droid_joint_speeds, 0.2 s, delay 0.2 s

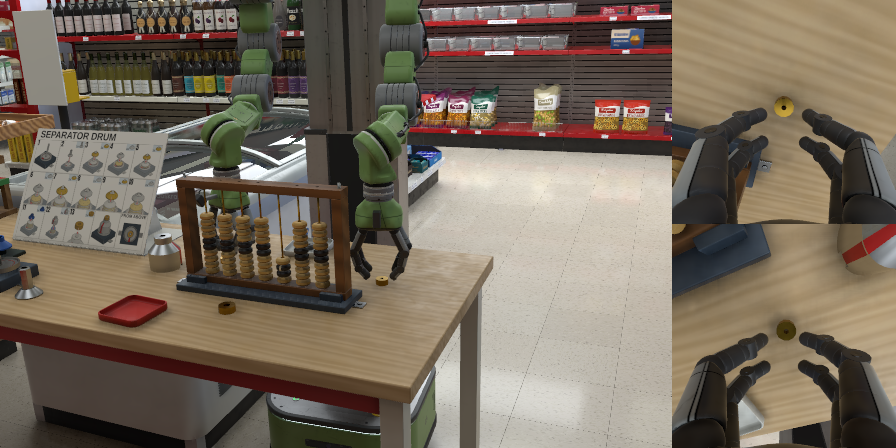R joints -13 -19 55 52 146 106 -88, 452 -114 837, 1 0 -100, -38 -93 0, 34, tips 18 -25 146, 18 25 146, -18 24 146, -18 -25 146. L joints 8 9 24 59 144 111 56, 529 259 839, 0 0 -100, -17 98 0, 38, tips 19 27 147, 18 -27 147, -18 -26 147, -18 27 147. Torso joints 825. Base. Camera 1817 652 1372, -89 -33 -31, -34 94 -5

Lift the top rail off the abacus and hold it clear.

[-0.80, -0.19, -0.15, 0.45, -0.21, -0.63, 0.83, 0.86, 0.000, 0.014, -0.005, 0.000, -0.025, -0.008, 0.000, -0.024, -0.007, 0.000, 0.021, -0.005, -0.05, -0.17, 0.78, -0.02, -0.62, 0.96, -1.53, 0.62, 0.000, 0.000, 0.000, 0.000, 0.000, 0.000, 0.000, 0.000, 0.000, 0.000, 0.000, 0.000, 0.000, 0.000, 0.000, 0.00]
